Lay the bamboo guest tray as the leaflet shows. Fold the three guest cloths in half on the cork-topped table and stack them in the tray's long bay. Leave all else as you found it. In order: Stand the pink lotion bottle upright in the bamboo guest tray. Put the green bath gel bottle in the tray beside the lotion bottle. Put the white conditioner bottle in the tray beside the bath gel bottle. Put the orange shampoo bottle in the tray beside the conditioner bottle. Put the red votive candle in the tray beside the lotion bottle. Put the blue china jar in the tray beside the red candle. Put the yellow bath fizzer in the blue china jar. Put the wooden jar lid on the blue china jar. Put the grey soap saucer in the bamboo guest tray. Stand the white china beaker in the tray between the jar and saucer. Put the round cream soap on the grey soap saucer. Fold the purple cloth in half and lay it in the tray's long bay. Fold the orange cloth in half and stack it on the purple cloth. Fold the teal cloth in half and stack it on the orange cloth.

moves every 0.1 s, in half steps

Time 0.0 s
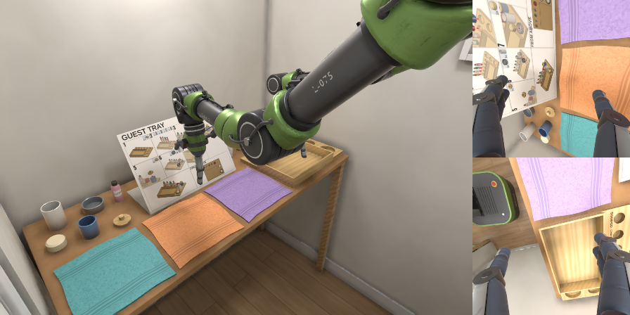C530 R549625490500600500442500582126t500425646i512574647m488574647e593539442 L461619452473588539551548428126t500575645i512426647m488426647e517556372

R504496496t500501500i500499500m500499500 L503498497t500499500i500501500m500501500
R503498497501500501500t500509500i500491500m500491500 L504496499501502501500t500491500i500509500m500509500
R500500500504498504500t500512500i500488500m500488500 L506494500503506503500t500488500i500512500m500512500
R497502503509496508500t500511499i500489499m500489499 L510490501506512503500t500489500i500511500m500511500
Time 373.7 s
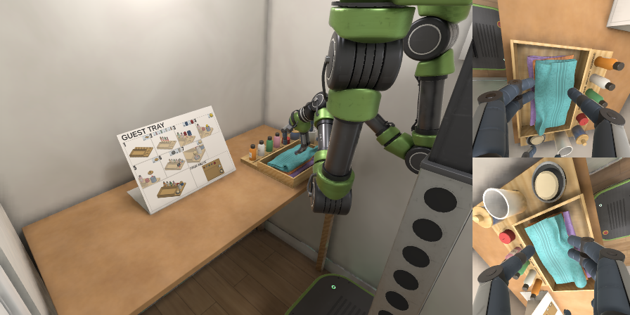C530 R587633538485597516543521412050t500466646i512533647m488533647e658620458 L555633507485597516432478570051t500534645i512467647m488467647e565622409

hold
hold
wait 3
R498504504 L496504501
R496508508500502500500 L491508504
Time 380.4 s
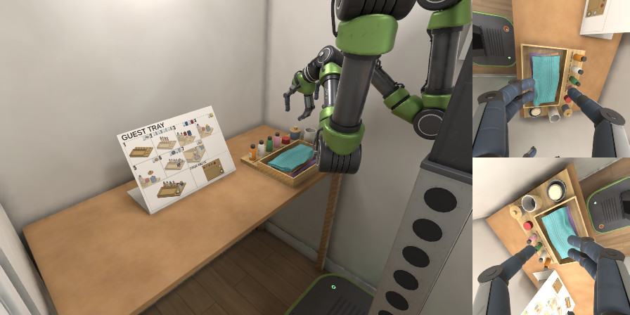C530 R588595538485597516539521410050t500466646i512533647m488533647e657587460 L555595506485597516432478570051t500534645i512467647m488467647e565588410

R500450497e505442496 L500450497e499444496
R500460497e505448494 L500460497e500450493
R502476496e505464494 L500476497e500468493
hold
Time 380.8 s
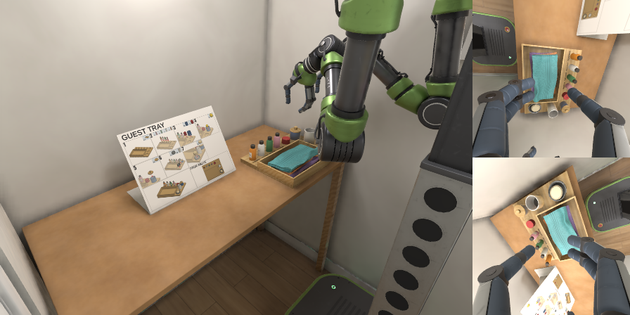C530 R588589538485598516539521410050t500466646i512533647m488533647e658578459 L555589506485597516432478570051t500534645i512467647m488467647e565580410

hold
hold
R495498494t500498500i500501500m500501500 L495498494t500502500i500498500m500498500
R490498487500498500500t500490500i500510500m500510500 L490498487t500510500i500490500m500490500
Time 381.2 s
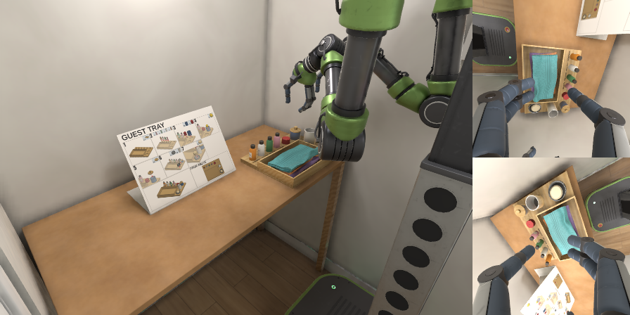C530 R588588537485598516539521410052t500465646i512534647m488534647e658578459 L555588505485597516432478570053t500535645i512466647m488466647e565580409

R483500480t500482500i500518500m500518500 L484500479t500518500i500482500m500482500
R478500474500496500500t500476500i500524500m500524500 L480500473t500524500i500476500m500476500
R473502468499494498500t500477500i500527500m500526500 L473502468t500525500i500474500m500474500
R470502463500494497500t500478500i500521500m500521500 L467504462499500498500t500523500i500477500m500477500
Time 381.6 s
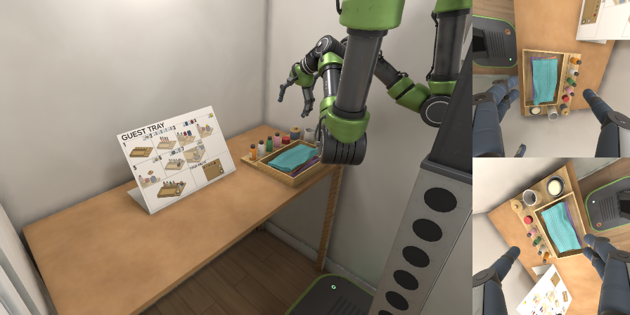C530 R584589533485598516542521411107t500438646i512563648m488562647e659578460 L551589501485598516432478570109t500564646i512437648m488437648e564580406

R464504459500494497500i500513500m500513500 L463504458i500484499m500484499
R462504456500494497500t500491499i500508499m500509499 L461504454t500508499
R459504456499492498500 L460504453499500498500
R458504454499492498500 L460504453
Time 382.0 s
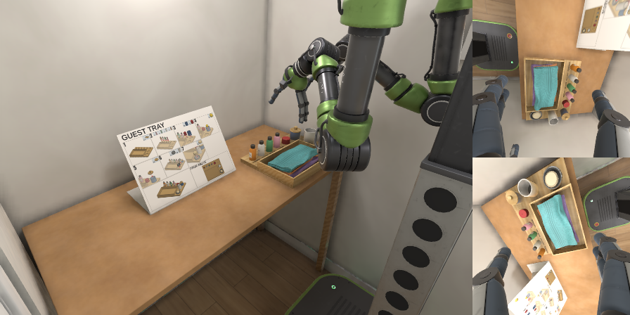C530 R578590527486598515545520413126t500426645i512573647m488574646e660578463 L544590494486598515432479571126t500575645i512426647m488426646e563580399

R460504453499492498500t500499500 L458504454
R460504453499492498500 L460506453
R460504453499492498500 L458506451499500498500
R460504453499492498500 L458504451
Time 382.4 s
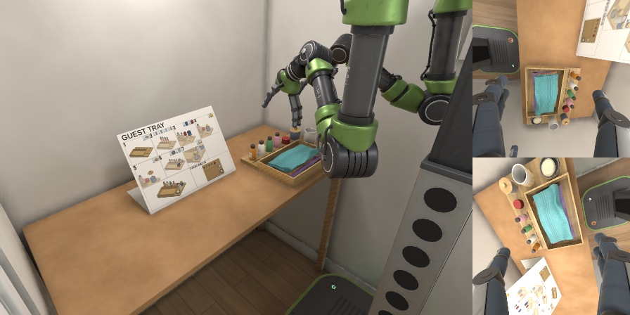C530 R571591519487598514549519415126t500425645i512574647m488574646e659579467 L538591487487598515432480571126t500575645i512426646m488426646e563580391

R460504453499492498500 L457504452
R461506454500492497500 L458504454497498500500
R458506454500492497500 L458504454
R459504456 L460506453
